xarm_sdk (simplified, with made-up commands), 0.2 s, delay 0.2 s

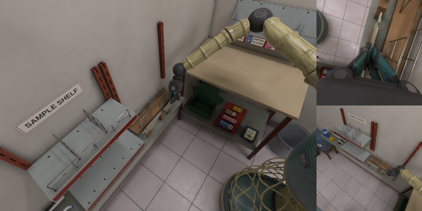R 788 -372 60, 12 33 -94, 94 -35 0, 3. Base. Camera 617 352 951, 22 -58 -79, -96 -29 -6
arm.set_servo_cartesian([788.5, -371.8, 59.6, -180.0, -20.5, 69.6])
arm.set_gripper_position(20)
base.move(0.0, 0.0, 0.0)

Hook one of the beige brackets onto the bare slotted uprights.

arm.set_servo_cartesian([788.7, -371.1, 72.9, -180.1, -20.5, 69.6])
arm.set_gripper_position(1)
